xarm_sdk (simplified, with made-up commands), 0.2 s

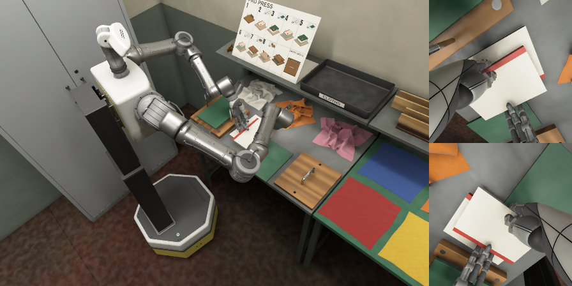R 551 -277 894, -14 94 -31, 1 -31 -95, 20, tips 30 104 101, 29 153 108, 6 128 133, -19 156 105. L 549 -219 893, 19 -93 -31, 14 -29 95, 20, tips 30 -105 101, 29 -154 106, 6 -128 133, -19 -156 105. Base. Camera -132 -1103 2050, 29 58 -76, 81 -57 -14
right.set_servo_cartesian([551.0, -277.0, 893.5, -108.0, 1.9, 7.6])
right.set_gripper_position(163)
right.move_thumb(30.3, 104.0, 101.1)
right.move_index(28.7, 152.6, 107.8)
right.move_middle(6.4, 127.8, 133.0)
right.move_ring(-18.7, 156.1, 105.3)
left.set_servo_cartesian([548.7, -219.0, 893.4, 108.1, 4.1, 12.9])
left.set_gripper_position(166)
left.move_thumb(30.4, -104.6, 101.1)
left.move_index(28.8, -154.0, 106.3)
left.move_middle(6.2, -128.1, 132.8)
left.move_ring(-19.3, -156.3, 104.9)
base.move(0.0, 0.0, 0.0)

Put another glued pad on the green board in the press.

right.set_servo_cartesian([549.6, -269.1, 893.4, -107.9, 1.9, 7.7])
right.set_gripper_position(166)
right.move_thumb(30.2, 103.5, 101.8)
right.move_index(29.4, 155.4, 105.0)
right.move_middle(6.5, 128.5, 132.8)
right.move_ring(-18.8, 156.0, 105.4)
left.set_servo_cartesian([551.3, -226.3, 893.3, 108.1, 4.1, 12.9])
left.move_thumb(30.7, -104.1, 101.1)
left.move_index(28.3, -154.7, 105.0)
left.move_middle(6.3, -128.3, 132.8)
